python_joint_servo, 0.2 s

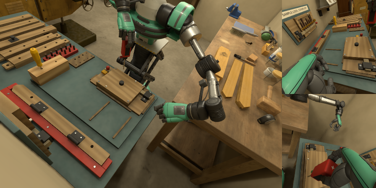R joints 107 35 -78 129 85 -70 42, 332 54 1083, -1 0 -100, 54 84 0, 36, tips 17 21 125, 23 72 125, 6 72 125, -10 43 56, -22 41 51. L joints 64 59 -35 61 107 -99 -48, 504 402 990, -28 -23 -93, -57 82 -3, 12, tips 18 -28 107, 18 -66 108, 7 -44 74, -10 -40 66, -21 -39 59. Torso joints 250. Base. Camera 907 410 1515, -61 -20 -77, -54 82 21
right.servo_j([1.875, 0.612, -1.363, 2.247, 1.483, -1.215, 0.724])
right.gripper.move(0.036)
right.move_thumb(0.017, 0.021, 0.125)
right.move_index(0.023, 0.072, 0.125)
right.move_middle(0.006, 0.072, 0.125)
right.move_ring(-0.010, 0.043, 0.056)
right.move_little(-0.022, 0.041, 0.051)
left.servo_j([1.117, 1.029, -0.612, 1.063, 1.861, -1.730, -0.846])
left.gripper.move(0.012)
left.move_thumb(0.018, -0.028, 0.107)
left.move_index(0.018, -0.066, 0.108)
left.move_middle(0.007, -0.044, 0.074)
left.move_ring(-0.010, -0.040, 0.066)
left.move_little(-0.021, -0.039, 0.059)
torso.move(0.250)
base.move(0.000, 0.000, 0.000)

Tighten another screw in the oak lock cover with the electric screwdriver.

right.servo_j([1.949, 0.404, -1.417, 2.154, 1.373, -1.273, 1.004])
right.gripper.move(0.021)
right.move_thumb(0.017, 0.050, 0.116)
right.move_index(0.021, 0.056, 0.121)
right.move_middle(0.006, 0.058, 0.120)
right.move_ring(-0.011, 0.042, 0.056)
right.move_little(-0.021, 0.041, 0.051)
left.servo_j([1.114, 1.031, -0.611, 1.067, 1.863, -1.728, -0.844])
left.move_index(0.018, -0.065, 0.108)
left.move_little(-0.022, -0.039, 0.058)
